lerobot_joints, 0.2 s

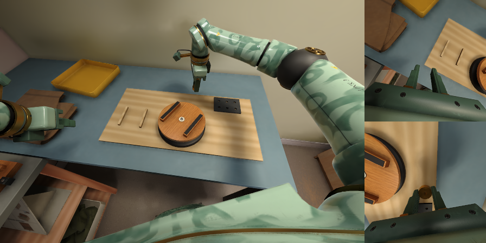R joints 90 27 -82 69 -135 109 -74, 607 -188 98, 1 0 -100, 99 -17 1, 31. L joints 129 70 -122 138 88 -79 -89, 452 272 175, 49 -4 -87, -9 -100 0, 29. Torso joints 277. Camera 161 -17 501, 55 -13 -82, -23 -97 0
{"right_j1.pos": 90.2, "right_j2.pos": 27.1, "right_j3.pos": -81.9, "right_j4.pos": 69.2, "right_j5.pos": -134.7, "right_j6.pos": 108.9, "right_j7.pos": -74.0, "right_grip.pos": 28, "left_j1.pos": 129.0, "left_j2.pos": 70.0, "left_j3.pos": -121.9, "left_j4.pos": 138.0, "left_j5.pos": 88.2, "left_j6.pos": -79.1, "left_j7.pos": -89.4, "left_grip.pos": 26, "t1.pos": 277.0}

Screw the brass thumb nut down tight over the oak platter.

{"right_j1.pos": 91.5, "right_j2.pos": 28.9, "right_j3.pos": -83.2, "right_j4.pos": 77.8, "right_j5.pos": -133.5, "right_j6.pos": 110.2, "right_j7.pos": -77.6, "right_grip.pos": 25, "left_j1.pos": 129.0, "left_j2.pos": 70.0, "left_j3.pos": -121.8, "left_j4.pos": 138.1, "left_j5.pos": 88.2, "left_j6.pos": -79.1, "left_j7.pos": -89.4, "left_grip.pos": 26, "t1.pos": 277.0}
